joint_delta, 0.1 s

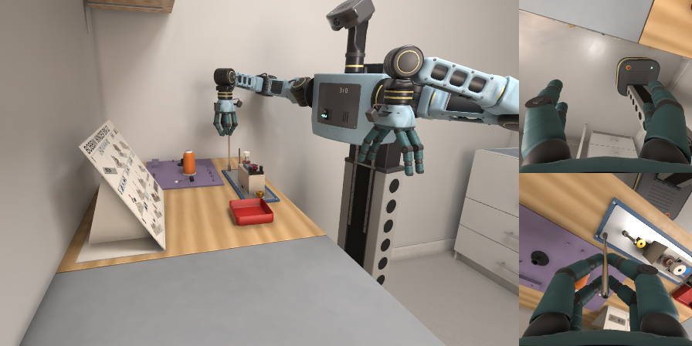R joints 50 93 -40 123 -83 97 104, 364 -378 181, 0 0 -100, -29 96 0, 0, tips 18 -8 131, 19 8 131, -19 6 130, -19 -5 130. L joints 100 103 -78 138 -75 106 -54, 286 360 219, 0 0 -100, 0 -100 0, 112, tips 19 66 131, 19 -66 131, -19 -66 131, -19 66 131. Torso joints 680. Base. Camera 920 826 406, -49 -82 -29, -86 51 2

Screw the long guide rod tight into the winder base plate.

R490522502489505488864499t501511495i500484493m500486493r500514493 L500501500501500500500500 B500500500
